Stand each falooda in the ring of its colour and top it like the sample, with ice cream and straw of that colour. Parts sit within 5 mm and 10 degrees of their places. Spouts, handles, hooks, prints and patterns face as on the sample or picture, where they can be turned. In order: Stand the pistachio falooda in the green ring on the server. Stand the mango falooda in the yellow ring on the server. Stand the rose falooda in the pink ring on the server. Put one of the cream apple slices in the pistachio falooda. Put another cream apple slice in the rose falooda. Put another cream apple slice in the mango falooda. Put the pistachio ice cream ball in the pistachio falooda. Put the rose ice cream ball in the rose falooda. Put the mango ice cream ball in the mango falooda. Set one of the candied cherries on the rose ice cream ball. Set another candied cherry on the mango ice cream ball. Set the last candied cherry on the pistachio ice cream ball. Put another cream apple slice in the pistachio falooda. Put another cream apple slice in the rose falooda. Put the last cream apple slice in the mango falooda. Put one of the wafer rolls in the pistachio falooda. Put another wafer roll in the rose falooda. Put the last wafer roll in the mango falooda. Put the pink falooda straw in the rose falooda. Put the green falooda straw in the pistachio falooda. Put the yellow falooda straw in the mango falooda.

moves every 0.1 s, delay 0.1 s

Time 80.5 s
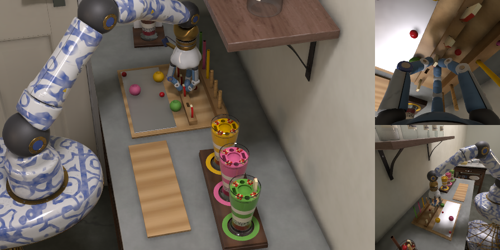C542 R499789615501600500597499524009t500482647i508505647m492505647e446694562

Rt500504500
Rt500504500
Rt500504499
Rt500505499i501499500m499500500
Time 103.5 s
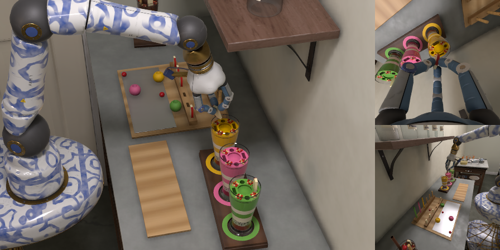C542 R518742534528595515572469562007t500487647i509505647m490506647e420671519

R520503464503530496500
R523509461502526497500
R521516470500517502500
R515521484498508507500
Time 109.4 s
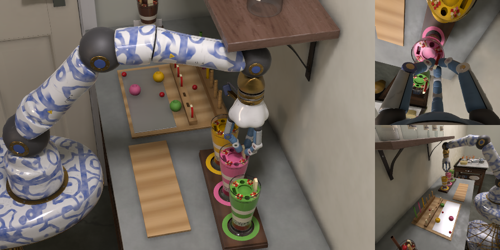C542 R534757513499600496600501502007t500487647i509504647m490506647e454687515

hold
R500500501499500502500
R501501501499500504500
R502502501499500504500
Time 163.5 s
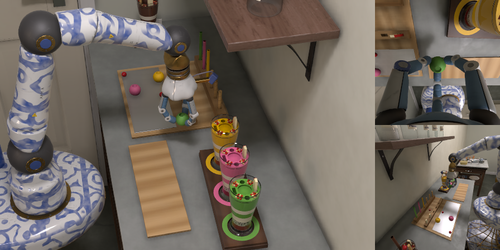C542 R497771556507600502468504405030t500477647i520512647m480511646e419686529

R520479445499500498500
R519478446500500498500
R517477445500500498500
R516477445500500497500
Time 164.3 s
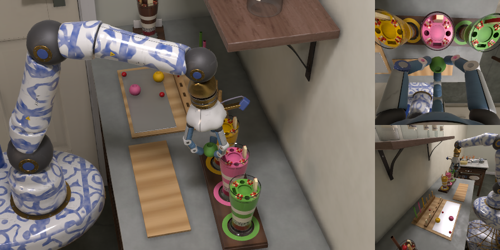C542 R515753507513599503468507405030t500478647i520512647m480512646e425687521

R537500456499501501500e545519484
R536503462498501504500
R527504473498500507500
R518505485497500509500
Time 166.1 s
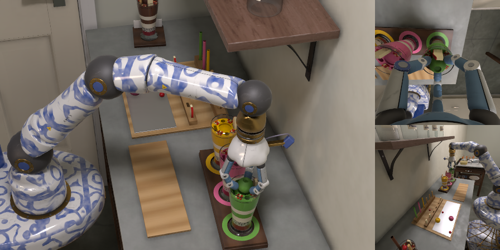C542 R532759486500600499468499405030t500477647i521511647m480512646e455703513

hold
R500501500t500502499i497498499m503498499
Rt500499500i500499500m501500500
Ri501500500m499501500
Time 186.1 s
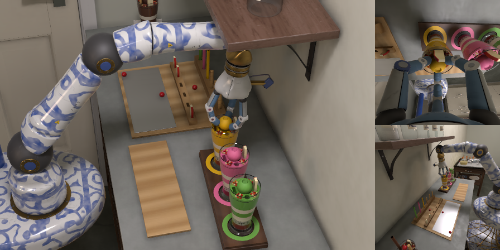C542 R524759541488599491468488406030t500478647i520512646m480512646e452701530

Rt500501500i499499500m501499500
Rt500499500i501500500m499500500
Rt500499500i501501500m499501500
Rt500498500i502501500m498501500
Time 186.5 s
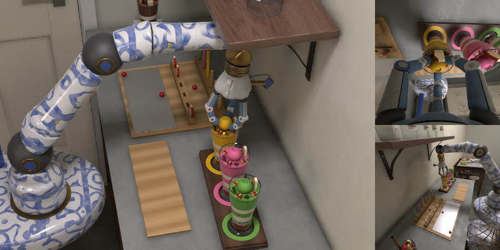C542 R524759541488599491468488406032t500476647i521512647m479512647e452701530

Rt500498500i502501500m498501500
Rt500498500i502501500
Rt500497500i501500500
hold
Rt500497500
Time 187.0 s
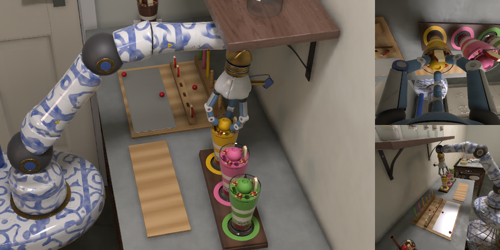C542 R524759541488599491468488406036t500475647i523513647m477513647e452701530

Rt500497500
R500495500
R500490500
R500489500t500499500
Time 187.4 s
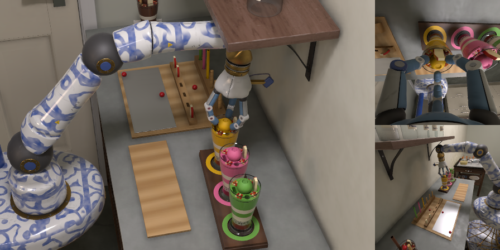C542 R524758541488599491468488406038t500472646i523513647m477513647e452701530

R500491500t500501500
Rm499500500
hold
hold
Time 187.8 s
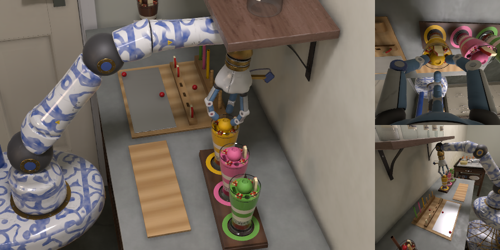C542 R524755541488599491468488406038t500473646i523513647m477513647e452701531

R498497502t500505500i496498500m505497500
R497495507501500499500
R493497517t500505500i496498500
R489500526500498499500t500502499i497498499m504498498
R485503535500496498500t500504499i494497498m506496497
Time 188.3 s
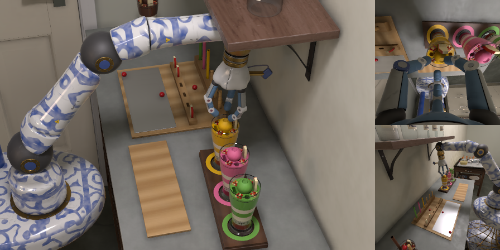C542 R523754545489599492468489406029t500477646i520511647m481511647e450700532

R482505542501495498500t500501500i499500500m500500499
R478506546502492498500t500500501m499501501
R475508548502490498500i502501501
R471511548502489498500
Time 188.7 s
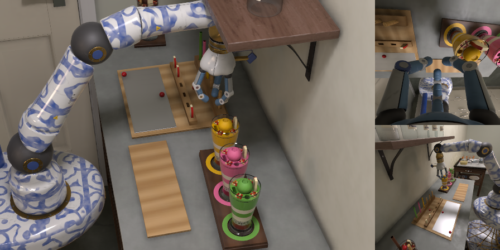C542 R515756562493599492476491403024t500479646i517510646m483510645e444697537

R467515546502489498500
R466520542502488499500
R468525540503488499500e489496504
R473527542503489499500e496500507
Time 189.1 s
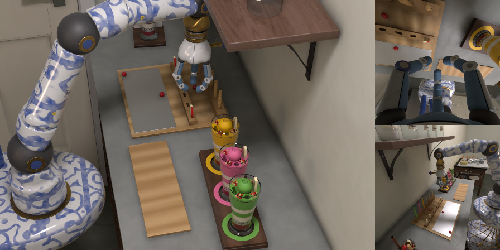C542 R504761580497600494491493401026t500479647i518511646m482511647e437694541

R476526545503489499500
R475526546503489499500
R473527544503489498500
R474529537503492498500
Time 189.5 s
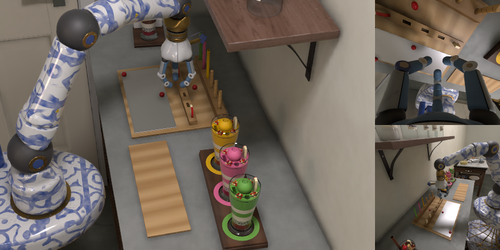C542 R490775602499600497510497401026t500479647i518511646m482511647e436695546

R477531530502495499500
R485529518
R494523508501499500500
R499514502
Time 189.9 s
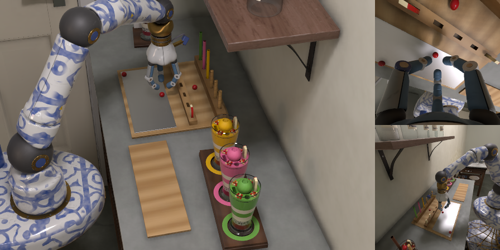C542 R481788616501600499519499402026t500479647i518511646m482511647e436698553

R500505500
hold
hold
hold
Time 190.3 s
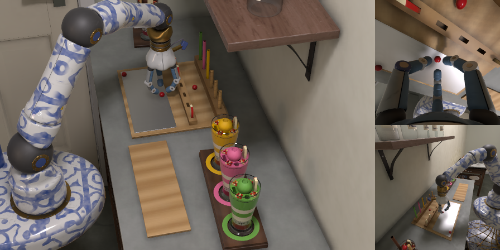C542 R481792616501600500519500402026t500479647i518511646m482511647e437699554

R500506500t500502499i499499499m502499499
R500513500t500505498i495497498m506497498
R500514500t500501500i499500500m501499500
R500511500t500503499i496498499m504498499
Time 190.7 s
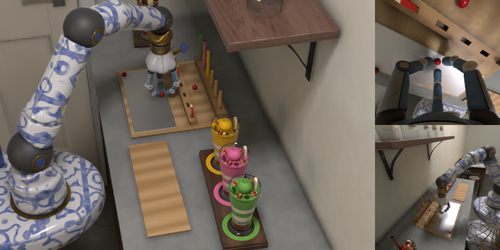C542 R481795616501600500519500402020t500481646i516509645m485509646e438699555

R500506499t500502499i497498499m503498499
Rt500499500i501500500m500500501
R500500500t500502500i498498499m503498499
Rt500498501i501501501m499500501
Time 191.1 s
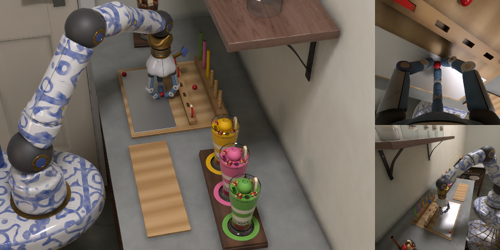C542 R481798616501600500519500402017t500482645i514508645m486508646e439700555

Rt500499501i501501502m500500501
R500500500t500503501i499500502m502499501
R500501500t500503501i498499501
Rt500504500i496498500m504498500
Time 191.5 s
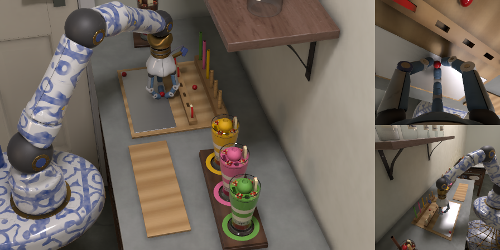C542 R481798616501600500519500402017t500482646i515509646m487508646e439700555

Rt500501500i496497500m500500501
Rt500502499i498498499m502499499
Rt500505498i495497497m506497497
R500501500
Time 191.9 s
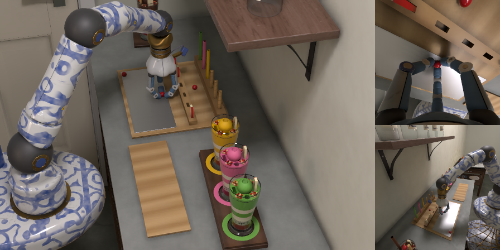C542 R481797616501600500519500402013t500484647i513508647m488507647e438700555

R500496500t500505498i495497497m506497497
R501489498500500499500
R504484490501501497500
R508482480501501496500m505496497
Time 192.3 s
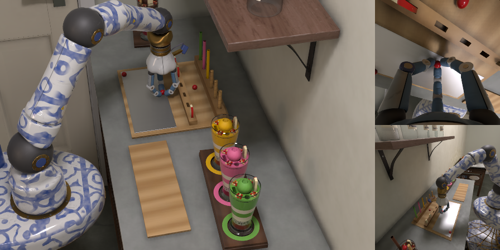C542 R481794616503600500519500402012t500485646i513507646m489507646e438699555

R515476468502502496500
R521472458502504496500
R524470452502506496500
R525471450503508497500
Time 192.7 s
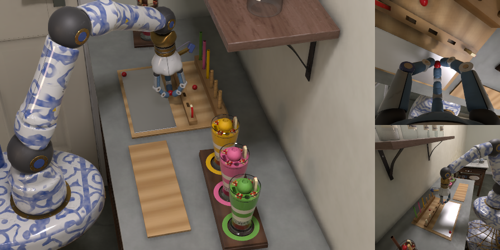C542 R489784600509600503515502401012t500485646i512507646m489506646e432692545

R527472449503509497500
R528472450503510496500
R529472451502510496500
R529471452502510496500
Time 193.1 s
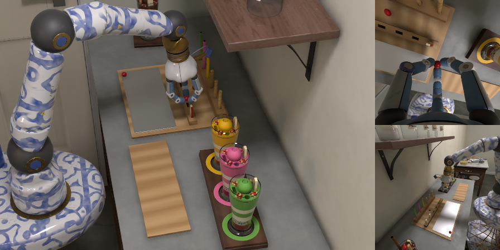C542 R499772581514599507503506400012t500485646i512507646m489506646e425688534

R530467454502510496500
R529464457502509496500
R527468454502509497500
R524476449501510497500
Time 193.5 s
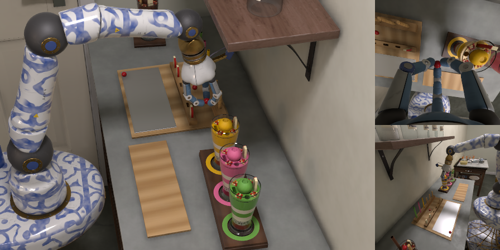C542 R513756558522597508487511401012t500485646i512507646m489506646e423686528

R520484445501510496500
R517491445501509496500
R515496444500507497500
R515500445500505498500
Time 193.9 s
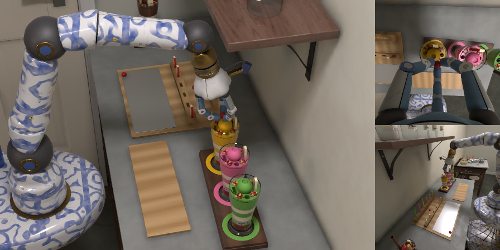C542 R521750536527596507475514404012t500485646i512507646m489506646e423686524

R512502452500504500500
R509503463
R506504478499501502500
R503506490498500504500
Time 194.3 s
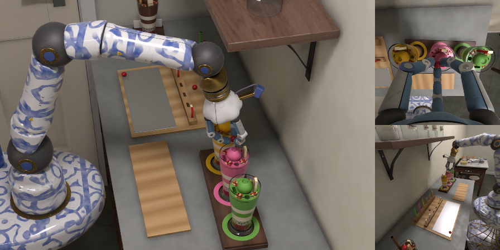C542 R526751516528596506470514406012t500485646i512507646m489506646e428688521

R503506497498500506500
R502505500498500507500
R501504501498500505500
R500502501499500503500i496497498m506498497
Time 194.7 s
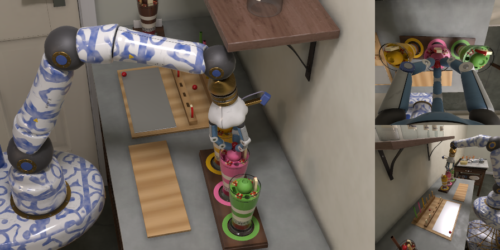C542 R527753513520598503468509406012t500485646i512507646m489506646e434690521

hold
hold
hold
R500501500e501501496
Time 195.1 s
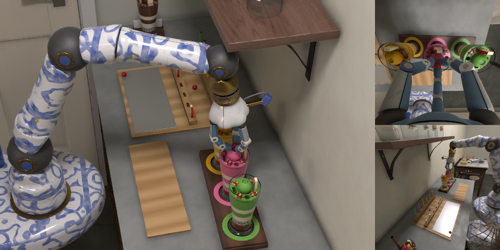C542 R527754513517599502468508406012t500485646i513507646m489507646e436691521

R501502500500500501500
R501501500500500502500
R500501501500500503500
R501501500500500503500
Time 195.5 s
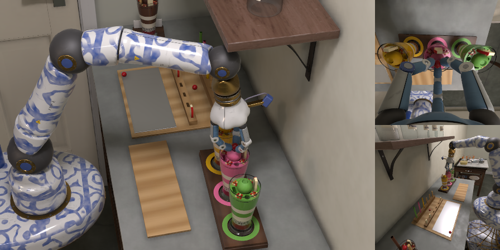C542 R527754513515599502468507406012t500485646i513507646m489507646e437691520

R501501500499500503500i495498498m505496498
R501500500499500503500
hold
R500501500500500502500
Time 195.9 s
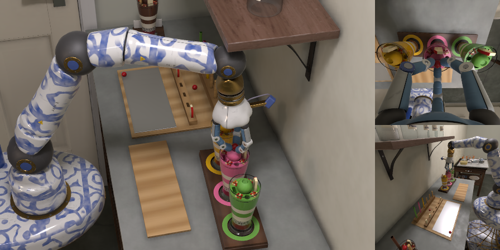C542 R528755513510599501468505405012t500485646i513508646m489506647e440693520

R500501500499500503500
R501500501499500503500
R501500501500500503500
R501501500500500503500
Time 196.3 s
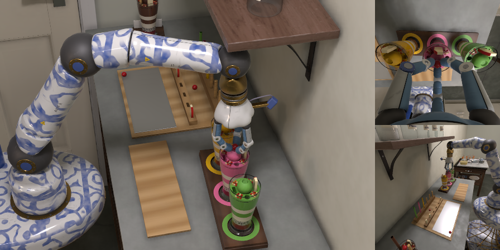C542 R528755513507600501467503405012t500485646i513508646m489506647e442694520

R501501500499500503500
R500500500499500503500
R500501500
R501501500499500502500
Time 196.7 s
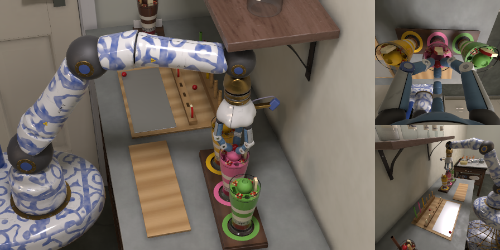C542 R528755513502600500467501405012t500485646i513508646m489506647e445696520

R501501500499500503500
hold
hold
Ri496497498m505497497
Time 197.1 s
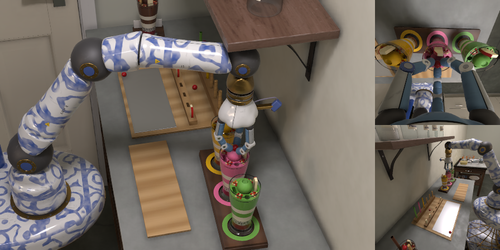C542 R528756513499600499467499406012t500485646i513508646m489506647e447697520

Rt500503499i497498499m504498498
Ri498498499m503498498
R500501500t500501500i499500500m501499500
Rt500499500i500501500m499500500
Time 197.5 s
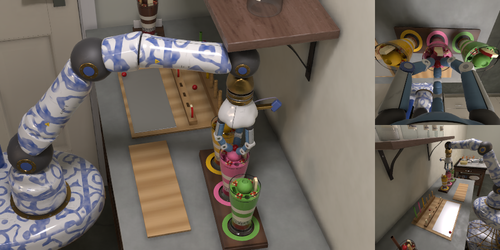C542 R528756513499600499467499406012t500485647i513508647m489506646e447697520

R500501500i501501500
Rt500498499i502501499m498501500
Rt500498499i502501499m498502500
Rt500495500i504502500m494504500
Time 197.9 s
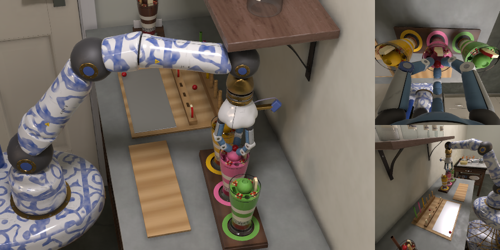C542 R528756513499600499467499406016t500483646i514509646m488507646e447697520

Rt500497500m493504500
hold
R500499500501500499500m498501500
R499497500501500494500
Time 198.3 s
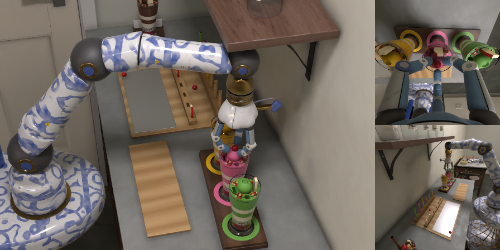C542 R528756513500600499467499405025t500480646i517510646m481510646e447697520

R498494500502500489500
R497491500503500487500
R498492500503500486500
R498493502502500489500
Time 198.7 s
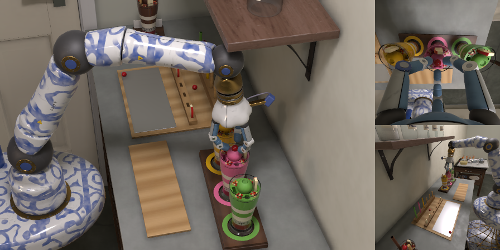C542 R528753513516599503468508406025t500480646i518510646m482510646e439692520

R496494507502500493500
R493496520
R487497532500499499500
R481498545500497500500
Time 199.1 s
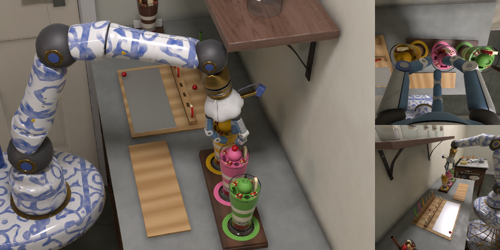C542 R526751518525597505469513406025t500480646i518510646m482510646e430688521

R478499552500495501500
R476501556499492502500
R475503557499490504500
R473506555499489504500
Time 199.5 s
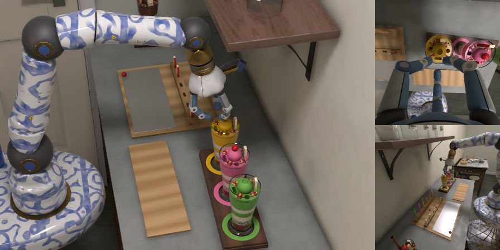C542 R517751540524597506476511404025t500480646i518510646m482510646e422686524

R471512553499489504500
R467517550499489504500
R465521547499488505500
R465523545499488505500
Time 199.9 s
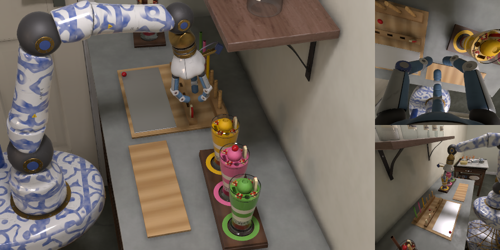C542 R502758566516598507494508400025t500480646i518510646m482510646e419686528

R465523546498489504500
R466520547498489503500
R467518549499488503500
R467518549499488503500
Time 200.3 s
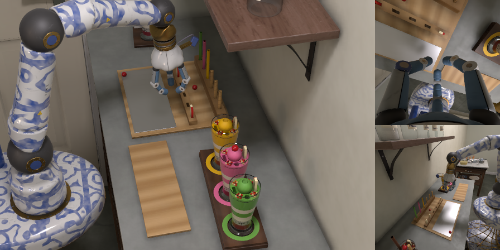C542 R487767587510599506511505401025t500480646i518510646m482510646e419686532

R467518550498488503500
R467518550498489503500
R467518549498489503500
R467518549498489502500
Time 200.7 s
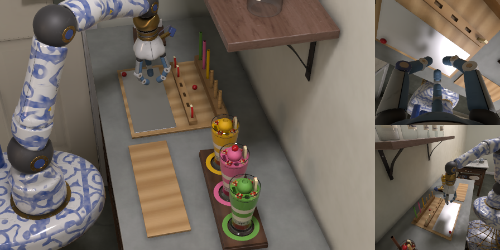C542 R472775609504600503528502404025t500480646i518510646m482510646e424689541

R467519549498490502500
R467519549499492502500
R468519547500494501500e509519533
R472517539500496501500
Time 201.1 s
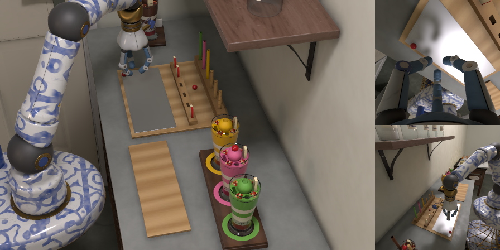C542 R458784631501600500542500409025t500480646i518510646m482510646e429696556

R479515530
R488512518
R494510508
R499506502
